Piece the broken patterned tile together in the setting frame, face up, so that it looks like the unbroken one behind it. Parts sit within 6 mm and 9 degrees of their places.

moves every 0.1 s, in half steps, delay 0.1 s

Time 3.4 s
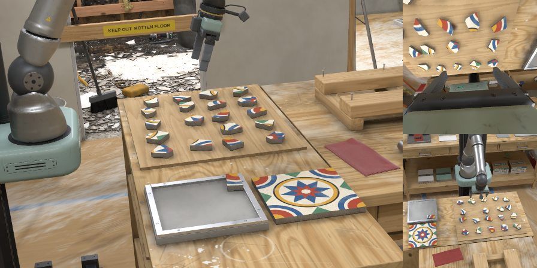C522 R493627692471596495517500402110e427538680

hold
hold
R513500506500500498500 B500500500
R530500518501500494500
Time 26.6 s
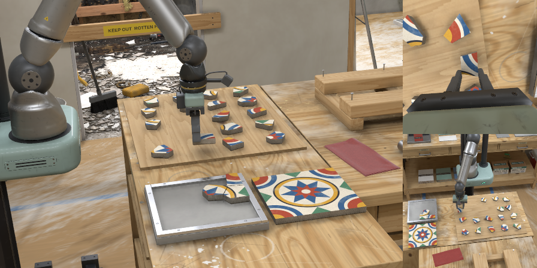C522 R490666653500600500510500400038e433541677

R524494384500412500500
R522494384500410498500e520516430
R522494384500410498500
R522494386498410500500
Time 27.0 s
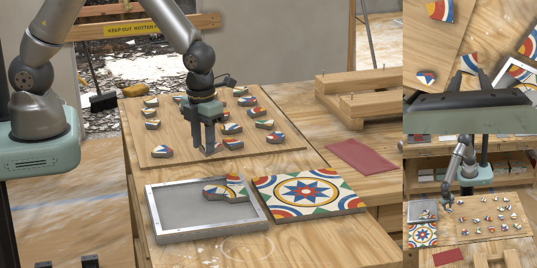C522 R495664627500600500569500428038e437543662

R521496390498414500500
R520496398500420498500
R518500414500434498500
R513502433500452500500
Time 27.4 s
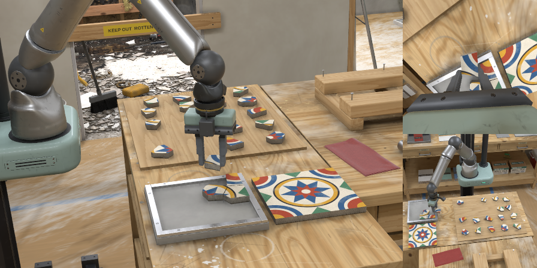C522 R500663604500600500598500483038e440548645

R508506457500472500500
R506506475
R502504488498498500500
hold
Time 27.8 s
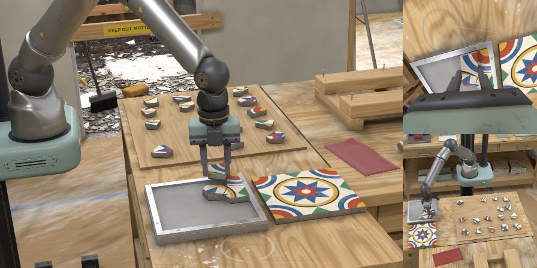C522 R501664595500600500600500501038e441553637

R500500500500500500500
hold
hold
R500500502
hold
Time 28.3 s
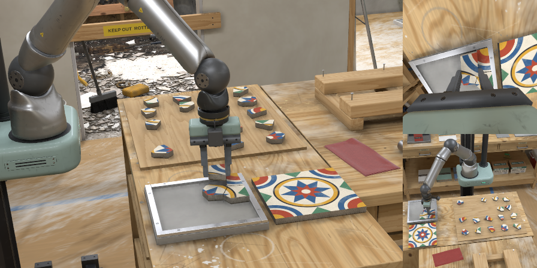C522 R501665595500600500600500501038e441553637

hold
R498506500
R498512502
R500514502
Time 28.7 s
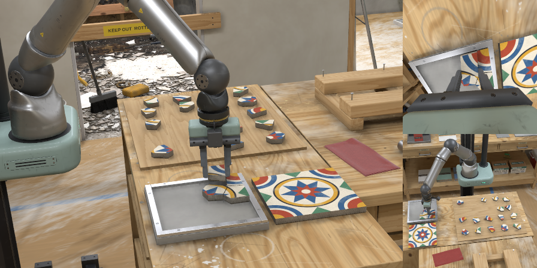C522 R501666595500600500600500501038e441553637

R500514500
R503514496
R503510494
R503508496
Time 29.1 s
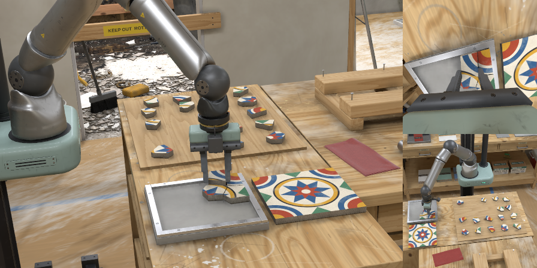C522 R501669595500600500600500501038e442554636

R500506500
hold
hold
hold
R500500500500500500510
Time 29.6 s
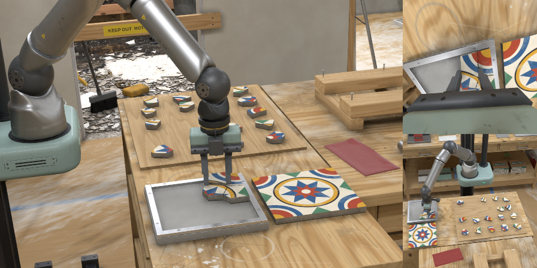C522 R501670594500600500600500501038e443555635

R500500500500500500505
hold
hold
hold
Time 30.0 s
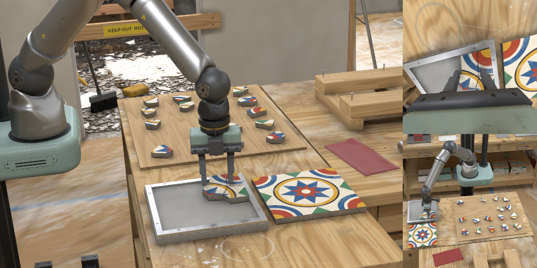C522 R501670594500600500600500501048e443555635

hold
hold
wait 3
R501486504
R502472514500500500524
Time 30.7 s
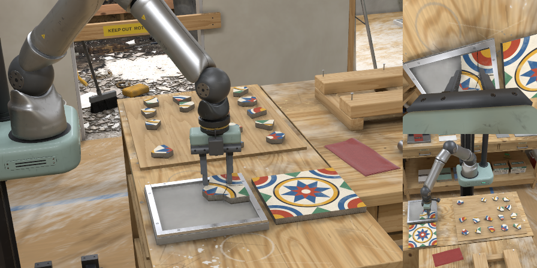C522 R501670594500600500600500501043e443555635

R505472549500494500500
R510482586500488500500
R514490613500482500500
R515496623500478500500e498480558
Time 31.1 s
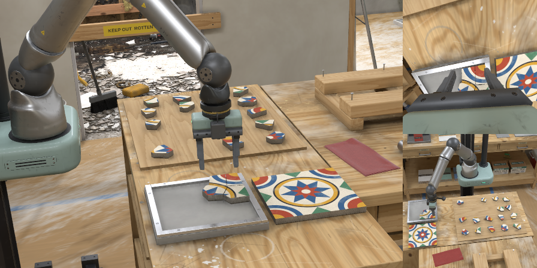C522 R503664608500600500600500507067e441551641

R515500625500478500500e500484559
R515500627500476500500e501486553
R515500627500476500500e501490549
R517500628502476502500e503494549
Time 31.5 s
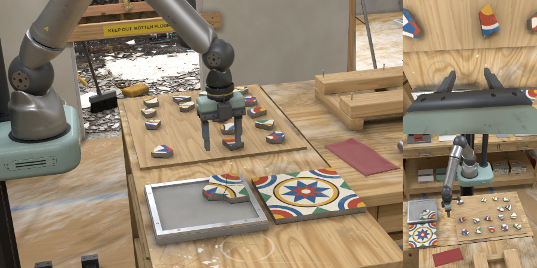C522 R506664633501600499597499523067e440547654

R517500628502478502500
R515500625500478500500
R513502625500476500500
R514504619500478500500
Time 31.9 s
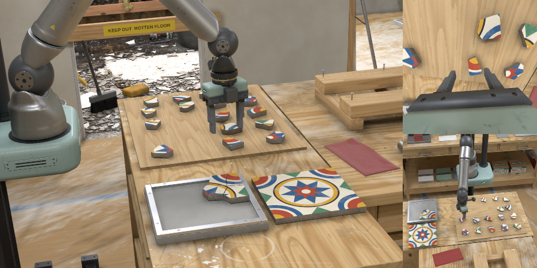C522 R510664664500600500591500542067e441546665

R514508603500482500500
R510510584502486500500
R507514551
R504516527
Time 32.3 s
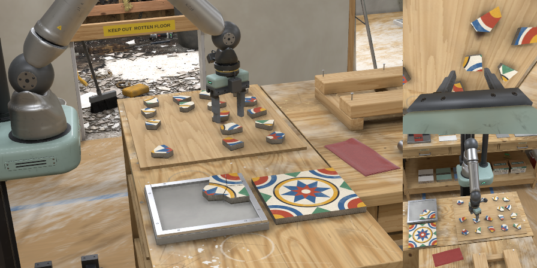C522 R512666685500600500585500553067e444548673

hold
R499502504
hold
hold
hold
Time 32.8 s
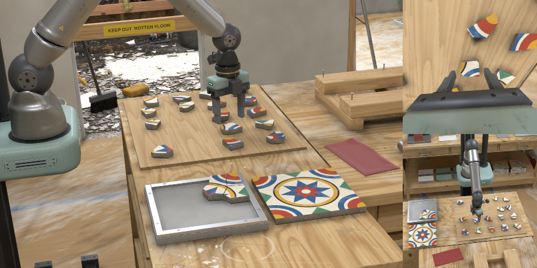C522 R513668688500600500585500553067e446549675

R498510498
R498520498
R498526498
R498528500
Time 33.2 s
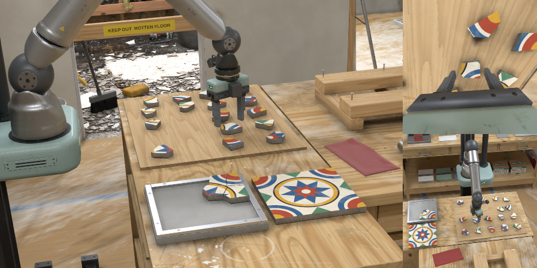C522 R512671687500600500585500553067e447550675

R500522500
R502514500
R500506500
hold
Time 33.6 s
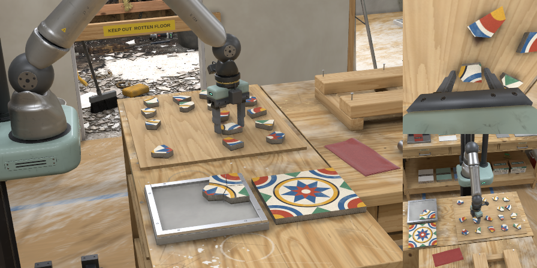C522 R512675687500600500585500553067e449552675

hold
R500500500500498500475
hold
hold
hold
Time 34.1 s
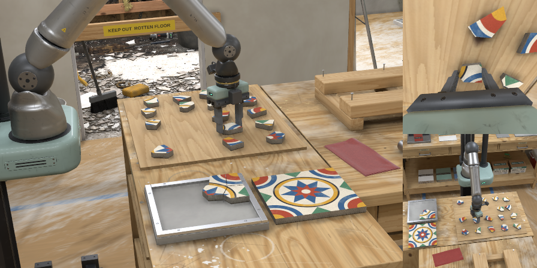C522 R512675687500600500585500553053e449552675

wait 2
R500486500
R499470494
R501462462500504500500
R502464428500506500500
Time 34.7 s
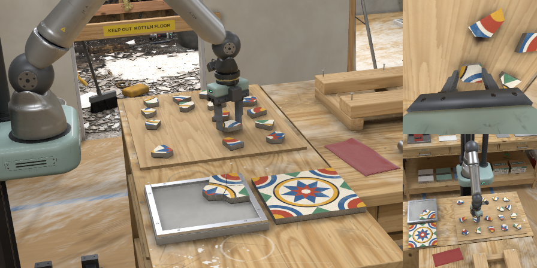C522 R512672687500600500585500553053e448551674

R500476397500508500500
R500488383500510500500e490494456
R501496375500512500500
R501498375500514500500
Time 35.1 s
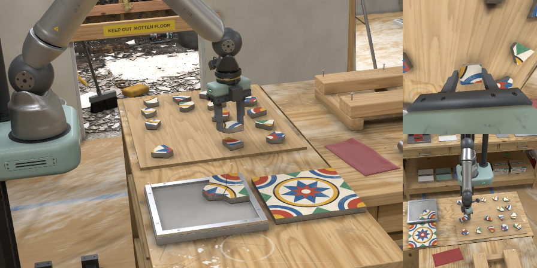C522 R512666670500600500587500549053e444548665

R501496375498514500500
R501496377498512500500
R501496377500512500500
R501496375500514500500
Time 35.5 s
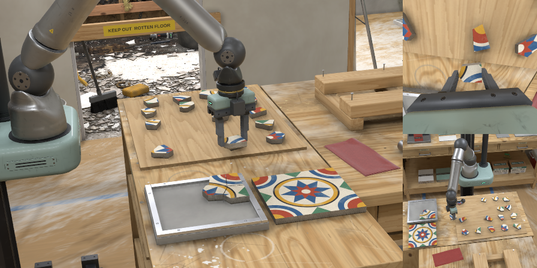C522 R513666642500600500592500540053e444550654

R501496377500514500500
R501496377500512500500
R501498375498512498500
R501498377498512498500e509532451
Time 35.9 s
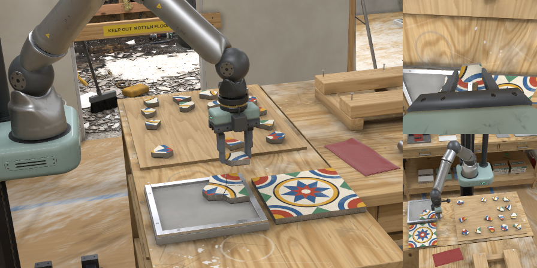C522 R513665611500600500596500530053e445555641

R500496381500512500500
R502498385500512500500
R500502399498510500500
R499504421498506500500
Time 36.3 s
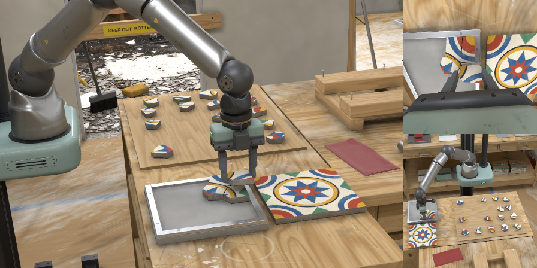C522 R513664587500600500598500522053e447563629

R501506448
R502506470500502500500
R500504488
hold
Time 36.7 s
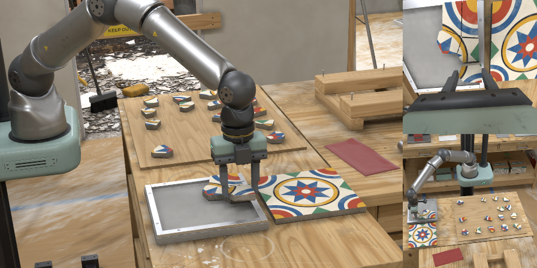C522 R513666571500600500598500517053e448570622

hold
hold
hold
R500506500
R500514500
